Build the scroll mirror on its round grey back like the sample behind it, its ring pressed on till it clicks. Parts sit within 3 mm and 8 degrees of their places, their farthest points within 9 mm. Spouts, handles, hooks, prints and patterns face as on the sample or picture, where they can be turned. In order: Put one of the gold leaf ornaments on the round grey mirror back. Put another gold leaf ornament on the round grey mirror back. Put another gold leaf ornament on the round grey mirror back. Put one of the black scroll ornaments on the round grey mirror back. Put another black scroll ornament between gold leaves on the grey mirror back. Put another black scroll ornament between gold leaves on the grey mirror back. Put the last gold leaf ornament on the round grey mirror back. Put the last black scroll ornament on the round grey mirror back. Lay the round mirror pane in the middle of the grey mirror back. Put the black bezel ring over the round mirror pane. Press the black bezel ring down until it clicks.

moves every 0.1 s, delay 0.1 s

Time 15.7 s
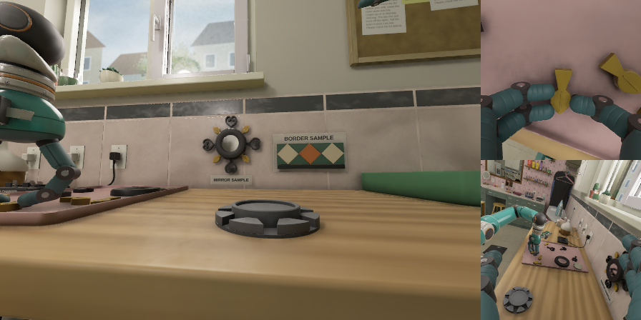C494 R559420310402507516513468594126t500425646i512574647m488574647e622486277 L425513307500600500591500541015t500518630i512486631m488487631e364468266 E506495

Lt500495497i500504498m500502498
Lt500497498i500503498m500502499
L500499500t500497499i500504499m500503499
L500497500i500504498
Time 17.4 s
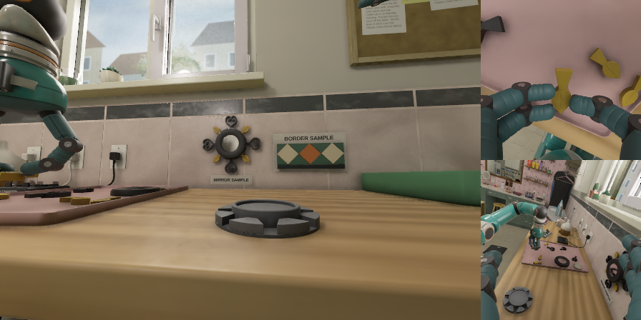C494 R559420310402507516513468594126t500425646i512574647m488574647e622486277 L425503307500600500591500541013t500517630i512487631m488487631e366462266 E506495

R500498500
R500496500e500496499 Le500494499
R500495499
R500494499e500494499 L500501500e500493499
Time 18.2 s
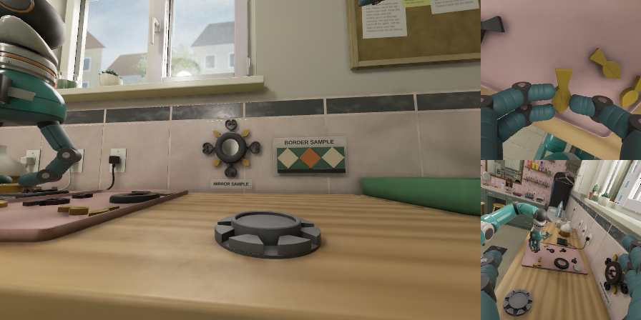C494 R559420309401507516512468594126t500425646i512574647m488574647e622485276 L425507307500600500591500541013t500517630i512487631m488487631e365461264 E506495

R500489500e500488499 Le500487498
R500487500e499487499 Le500484497
R500486500e499486499 Le501481496
R500487500e499486498 L500501500e502476496
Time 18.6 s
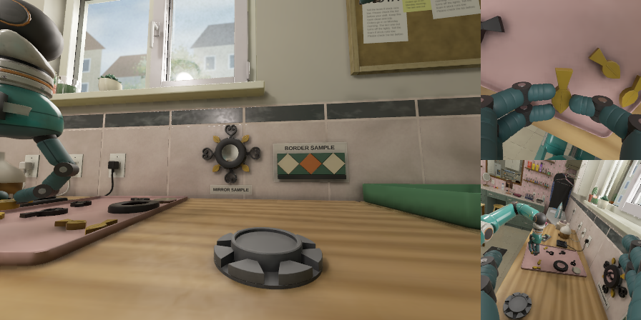C494 R559420309402507516512468594126t500425646i512574647m488574647e621486275 L425514306500600500591500541013t500517630i512487631m488487631e365461262 E506495

R500486500e499485498 L501501501e505466495
R500485500501500500500e499484498 Le510453492
R500486500e499485499 Le514449493
R500485499e499484498 Le515454497
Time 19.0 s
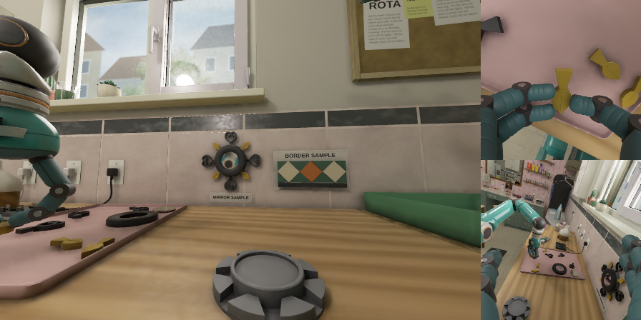C494 R558420308401507516512467594126t500425646i512574647m488574647e621486273 L425521305500600500591500542013t500517630i512487631m488487631e369448258 E506495

R500485500e499484498 L501500500500500500500e514463501
R500486500e498485498 Le512468503
R500487500e498486498 L501500501e512472504
R500486500e499486497 Le512474504
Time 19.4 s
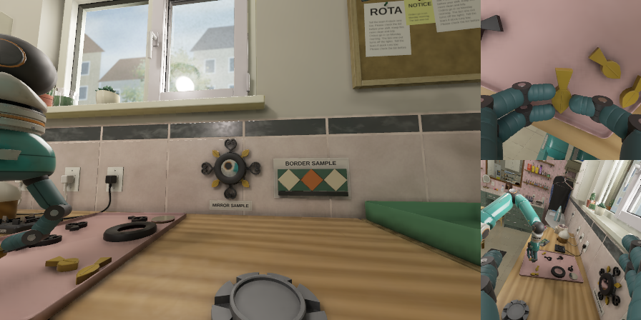C494 R558421307401507516512467594126t500425646i512574647m488574647e620485271 L425527305500600499591501542013t500517630i512487631m488487631e375439258 E506495

R501488501e498487497 Le511478504
R500488500e498487497 Le510480504
R500490500e498489497 L500500500e509482505
R500492501e498490497 Le508484504
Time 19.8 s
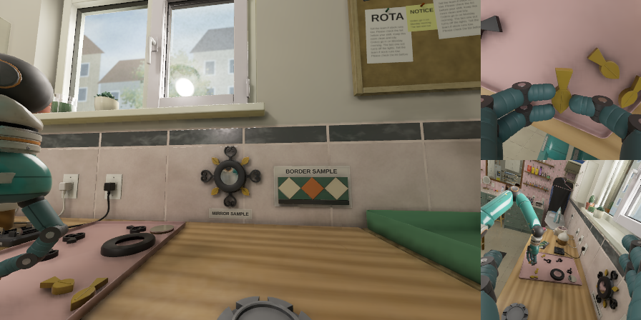C494 R558422306401507516512467594126t500425646i512574647m488574647e619486269 L425533304500600499591501542013t500517630i512487631m488487631e380436259 E506495

R500492501e498491498 Le508487504
R500494501e499493499 Le506490503
R500495500e499494499 L501499500
R500497500e499496499
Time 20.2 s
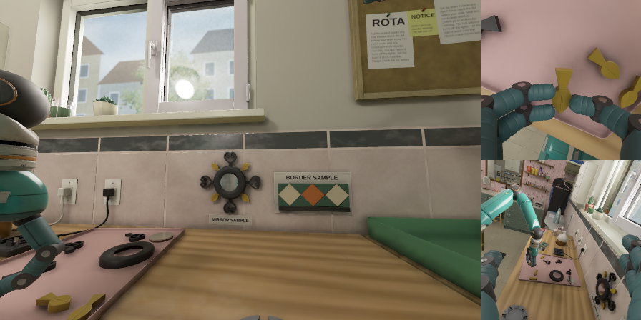C494 R558423306401507516512467594126t500425646i512574647m488574647e618488268 L425538303500600500591501542013t500517630i512487631m488487631e383436260 E506495

R500498500499500500500
R500499501
hold
R500499499
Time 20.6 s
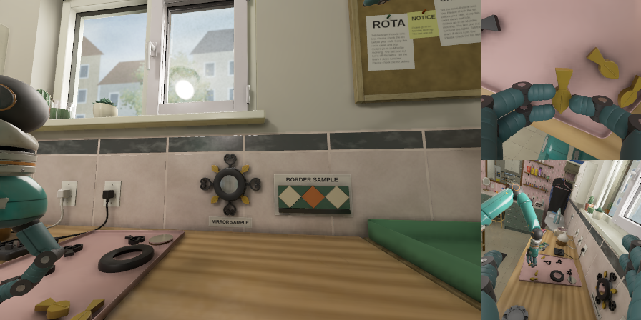C494 R558424306401507515512469594126t500425646i512574647m488574647e618488268 L425539303500600500591501542013t500517630i512487631m488487631e383436261 E506495

hold
hold
E500526
hold
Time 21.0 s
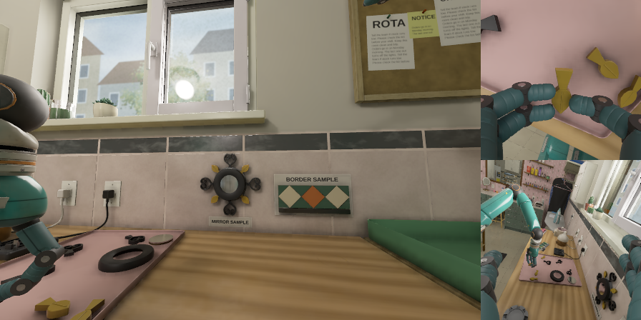C495 R558423306401508515512468594126t500425646i512574647m488574647e618488268 L425539303500600500591500542013t500517630i512487631m488487631e383435260 E506495

hold
hold
hold
hold
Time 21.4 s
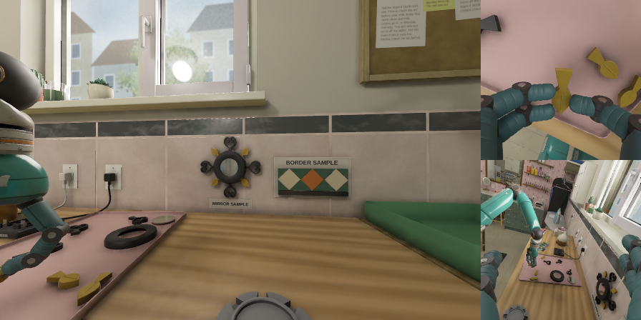C500 R558422305402508516512468594126t500425646i512574647m488574647e618486267 L425537302500600500591500542013t500517630i512487631m488487631e383434260 E506500

L504493499
L508487498
L509485497
L509486497
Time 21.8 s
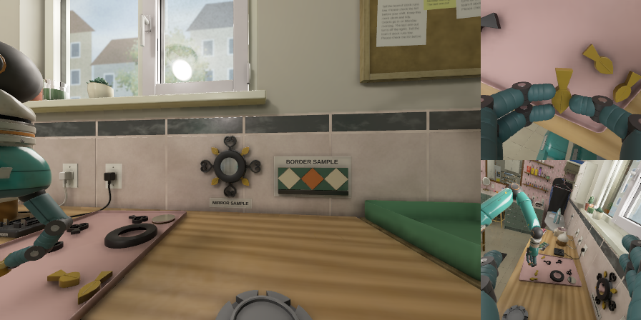C500 R558422305402508516512468594126t500425646i512574647m488574647e618486267 L427533302500600500591500542013t500517630i512487631m488487631e383432258 E506500

L508488497
L506492498m500505497
L502496499
hold
